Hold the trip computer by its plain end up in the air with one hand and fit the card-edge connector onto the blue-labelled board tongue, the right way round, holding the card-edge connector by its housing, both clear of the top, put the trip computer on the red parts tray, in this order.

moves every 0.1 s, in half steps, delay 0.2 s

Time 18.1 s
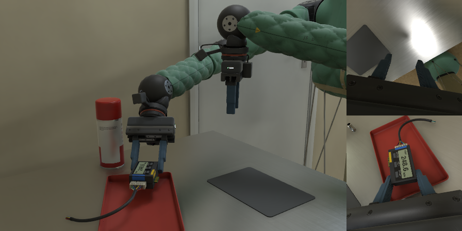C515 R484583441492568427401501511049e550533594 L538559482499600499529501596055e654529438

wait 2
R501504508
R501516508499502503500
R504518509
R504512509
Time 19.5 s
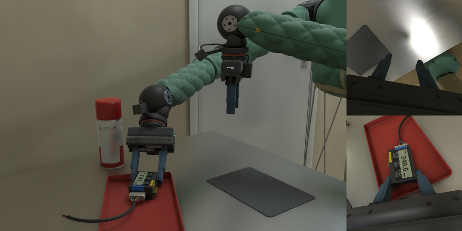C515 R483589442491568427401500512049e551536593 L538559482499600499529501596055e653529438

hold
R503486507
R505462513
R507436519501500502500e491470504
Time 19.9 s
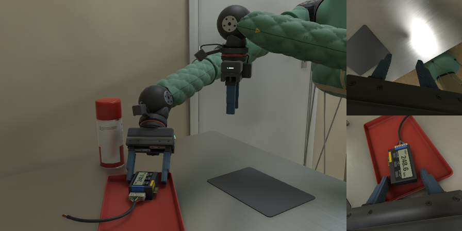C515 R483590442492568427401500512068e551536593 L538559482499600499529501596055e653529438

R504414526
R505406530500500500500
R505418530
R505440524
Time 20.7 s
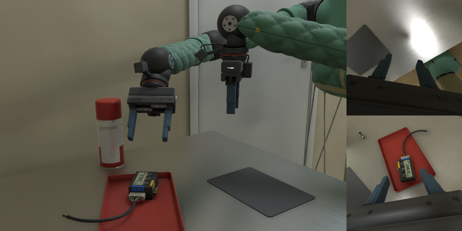C515 R484566449491568427401500512068e539525607 L538559482499600499529501596055e654529438

L501496504
hold
R502494506
R504494505
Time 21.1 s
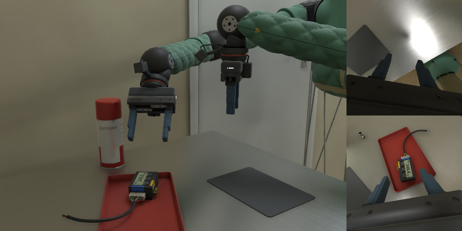C515 R484566449491568427401500512068e539525607 L537559482499600499529501596055e654529438

hold
hold
hold
hold
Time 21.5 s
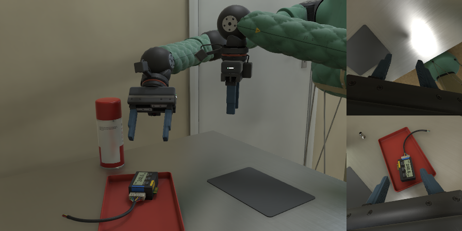C515 R485566449491568427401500512068e539525607 L538559482499600499529501596055e654529438

hold
hold
hold
hold
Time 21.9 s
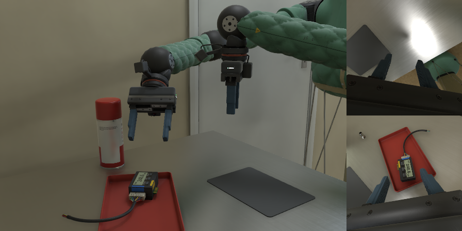C515 R485566449491568427401500512068e539525607 L538559482499600499529501596055e654529438

hold
hold
hold
hold
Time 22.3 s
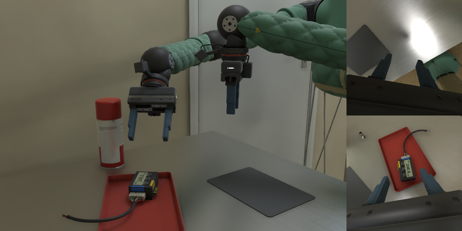C515 R485566449491568427401500512068e539525607 L538559482499600499529501596055e654529438

done
